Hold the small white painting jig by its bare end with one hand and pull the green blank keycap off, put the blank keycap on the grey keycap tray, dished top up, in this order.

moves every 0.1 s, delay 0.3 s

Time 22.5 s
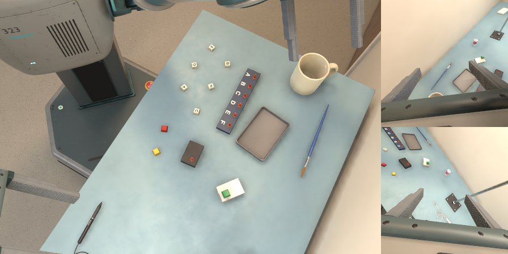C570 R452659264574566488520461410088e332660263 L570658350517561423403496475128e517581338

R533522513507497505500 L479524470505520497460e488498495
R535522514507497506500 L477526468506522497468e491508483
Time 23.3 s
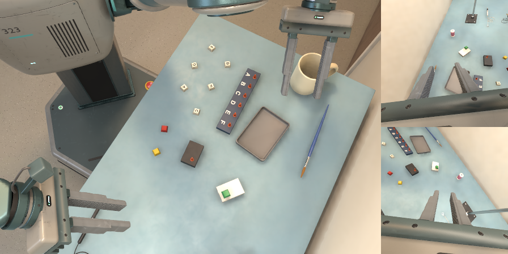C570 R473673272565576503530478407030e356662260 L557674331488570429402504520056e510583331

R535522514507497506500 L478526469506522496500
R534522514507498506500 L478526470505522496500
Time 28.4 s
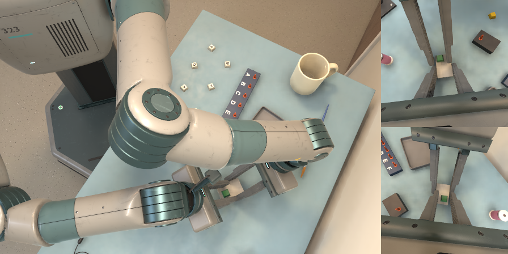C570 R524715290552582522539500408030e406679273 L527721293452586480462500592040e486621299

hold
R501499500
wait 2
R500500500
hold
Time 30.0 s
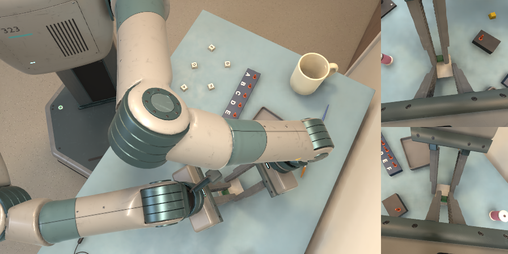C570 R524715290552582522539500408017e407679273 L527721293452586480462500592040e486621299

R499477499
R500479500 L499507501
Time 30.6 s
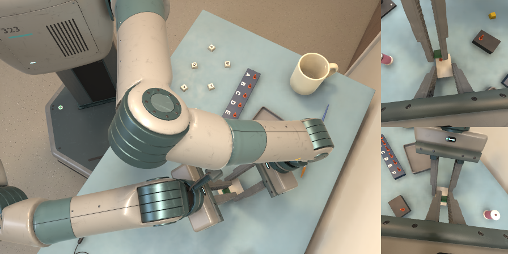C570 R524706290552582522539500408017e407673272 L527721293452586480462500592040e486621299

hold
L499499501
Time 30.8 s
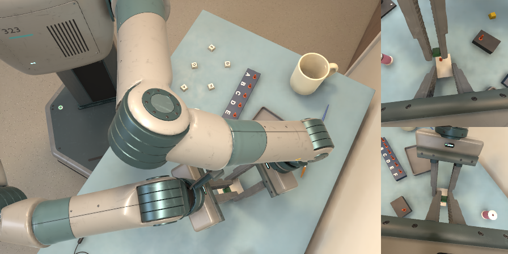C570 R524704290552582522539500408017e407672272 L527721293452586480462500592040e485621299

hold
hold
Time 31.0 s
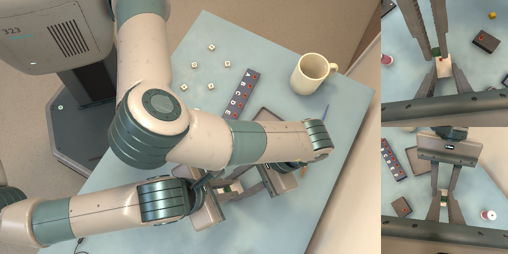C570 R524704290552582522539500408017e407672272 L527721292453586480462500592040e485621299

hold
R498499502
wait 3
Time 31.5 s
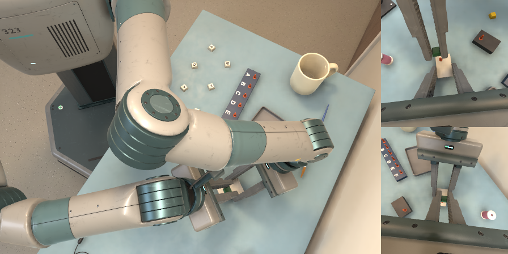C570 R524704290552582522539500408017e407672272 L527721292453586480462500592040e485621299

L499498501501500500516
L500495502
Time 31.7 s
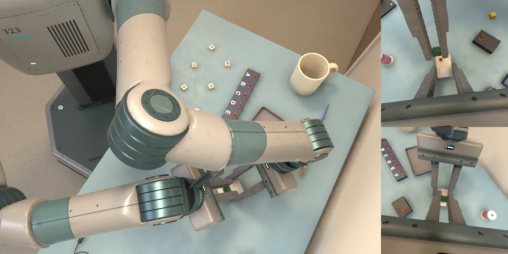C570 R524704290552582522539500408017e407672272 L527721292453586480462500592040e485621299

R500499502 L506484506
R501499504 L512470511500499499500
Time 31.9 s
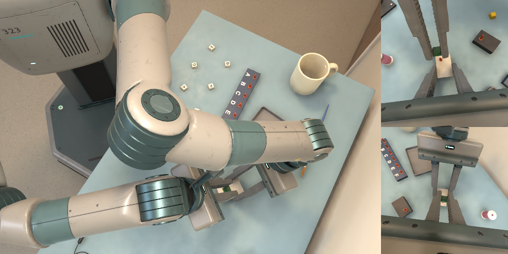C570 R524704290552582522539500408017e407672272 L527721293453586480462500592048e485621299

R503498508500501499500 L520457519499495500500
R506497512 L524451527499491500500
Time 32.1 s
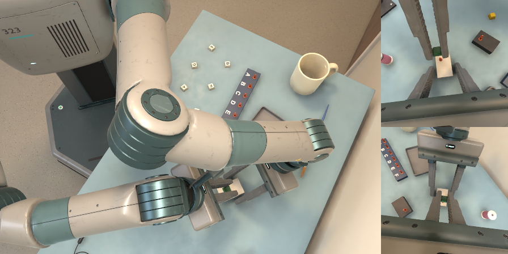C570 R524704290552582522539500408017e407672272 L527720293453586481462499592056e485620299

R509497518 L527450534499488501500e523465521
R513497523 L527452539500488501500e525463524
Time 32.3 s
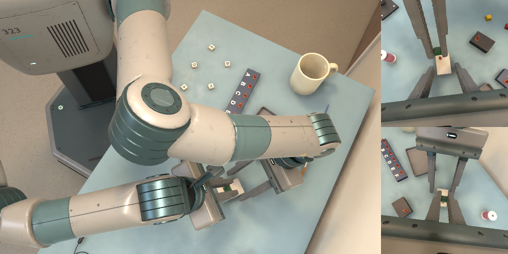C570 R525704291553582522538500408017e408672272 L530713296453586480460500592056e486616301

R517497529500501499500 L527456544500488501500e530456533
R521498535 L526460548500488501500e531458535
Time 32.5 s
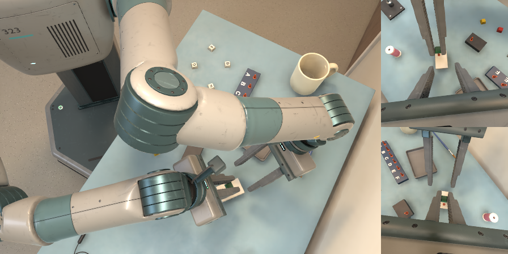C570 R526704294553582522538500407017e409672273 L535705301455586476454500589056e490610304

R526501542500502498500 L526465552500488501500e532462536
R530504548501502498500 L525469555500489501500e533462542
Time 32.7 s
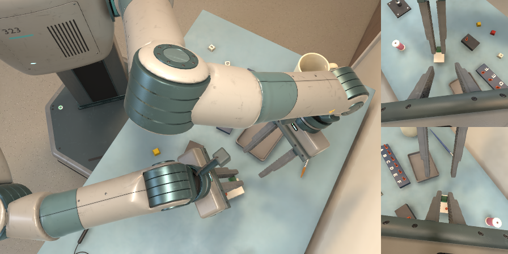C570 R529703298553582522538500407017e412671275 L540697308456586473447500585056e495602310

R531511550501503498500 L524473558500490500500e533463546
R530519548501503498500 L522476559500490500500e533460556
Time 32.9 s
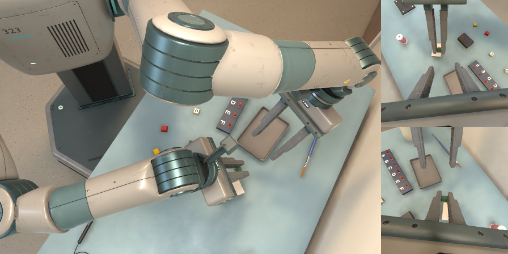C570 R533703305554582521537500407017e416671277 L545690317458585469441500581056e500595317

R524526540 L518481553500492500500e529462559
R517530530500501498500 L514486543500493500500e524471551
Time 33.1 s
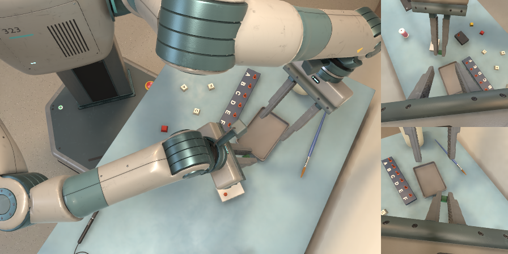C570 R539705313555581521535500406017e422672281 L549686327460585466436500577056e506587325

R509529518 L508492527e515485530
R504525509 Le507496511
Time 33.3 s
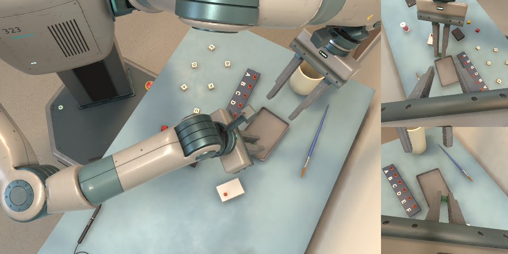C570 R544709321556580520534500406017e426674285 L553682337462585463431500573056e511580335

R501518503 L500498503501500500500
R500511501
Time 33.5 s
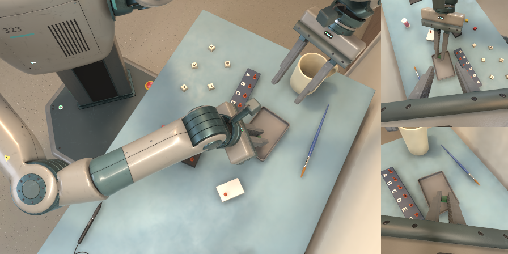C570 R546715325557580520534500406017e428678287 L555680343463584462429501571056e514576343

R499505501
R499501501500501500500
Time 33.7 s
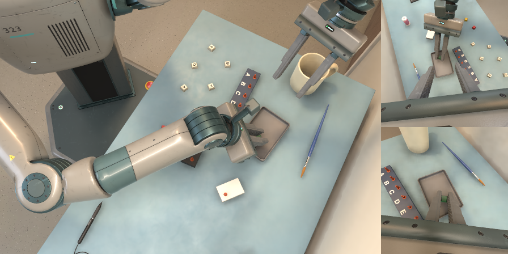C570 R547719326557580520534500406017e428680288 L555680343463585462429500570056e514576343

hold
hold
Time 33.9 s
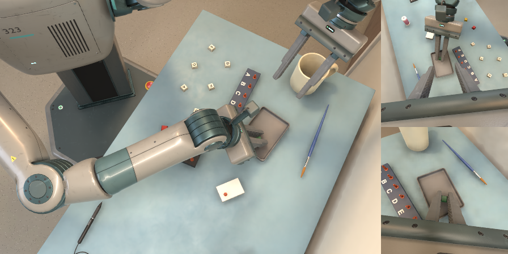C570 R547720326557580520534500406017e428681288 L555680343462585462429500571056e514576343

R498499501
hold
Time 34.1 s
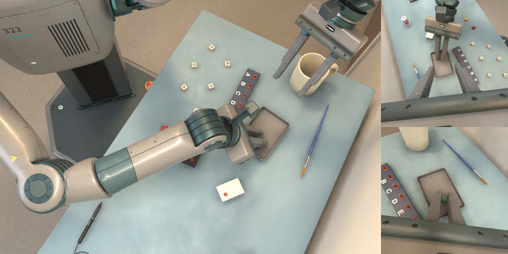C570 R547720326557580520533500406017e428681288 L556680343462585462429500571056e514576343

L499499501
R499499501500500500513
hold
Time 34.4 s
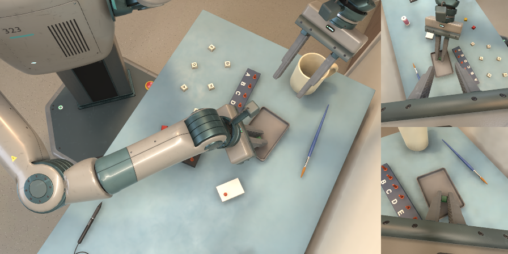C570 R547720326557580520533500406017e428681288 L556680343462585462429500571056e514576343

hold
hold
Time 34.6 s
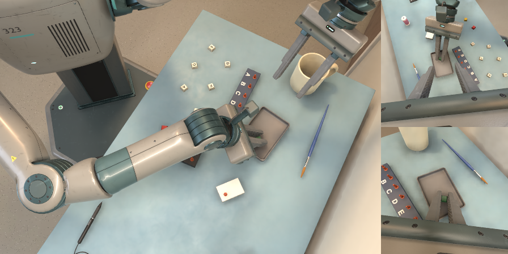C570 R547720326557580520533500406017e428681288 L556680343462585462429500571056e514576343

R499498500
R498492500
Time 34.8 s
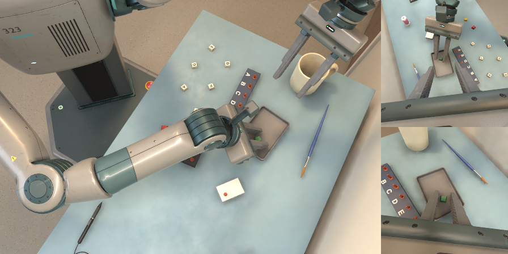C570 R547720326557580520533500406030e428681288 L556680343462585463429500571056e514576343

R496485500
R491473498
R486463496
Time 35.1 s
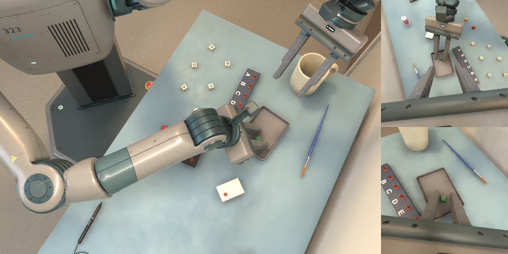C570 R547720326557580520533500406030e428681288 L556680343462585463429500571056e514576343

R480457494
R477457493e488482487
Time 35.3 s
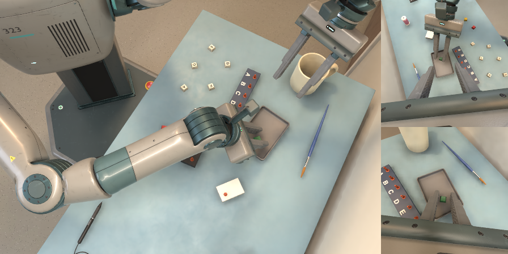C570 R546716326557580520533500406030e428679287 L556680343462585462429500571056e514576343

R478463494
R481471494
